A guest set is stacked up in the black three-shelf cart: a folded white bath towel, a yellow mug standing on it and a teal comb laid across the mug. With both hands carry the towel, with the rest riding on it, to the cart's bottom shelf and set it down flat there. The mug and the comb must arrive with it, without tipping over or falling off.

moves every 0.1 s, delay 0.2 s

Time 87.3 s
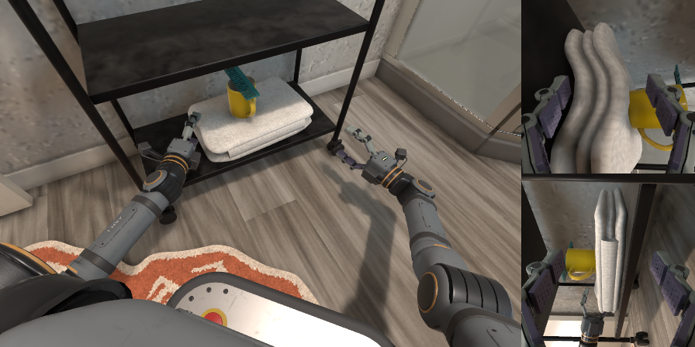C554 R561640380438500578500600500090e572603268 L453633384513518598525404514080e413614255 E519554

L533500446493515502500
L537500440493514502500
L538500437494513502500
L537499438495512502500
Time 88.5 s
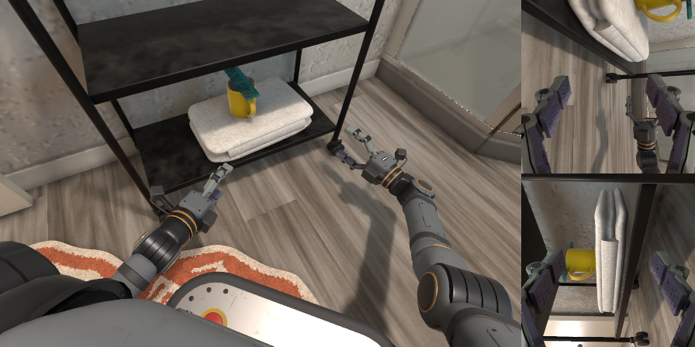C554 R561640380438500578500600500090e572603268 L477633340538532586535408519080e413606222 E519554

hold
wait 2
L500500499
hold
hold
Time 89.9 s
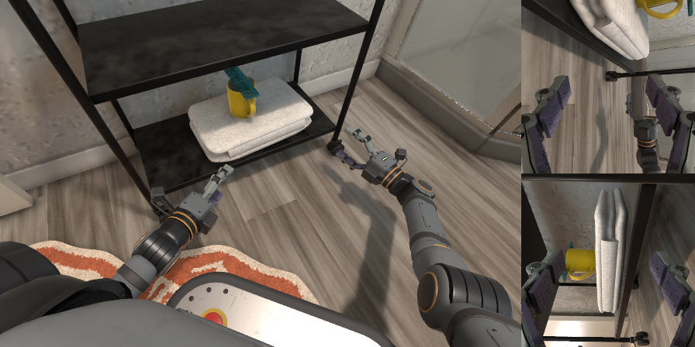C554 R561640380438500578500600500090e572603268 L477633339539532586535408519080e413606221 E519554

hold
hold
hold
hold
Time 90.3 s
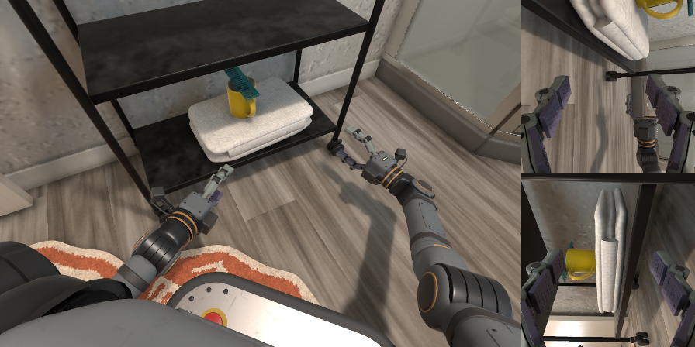C554 R561640380438500578500600500090e572603268 L477633339539532586535408519080e413606221 E519554

done
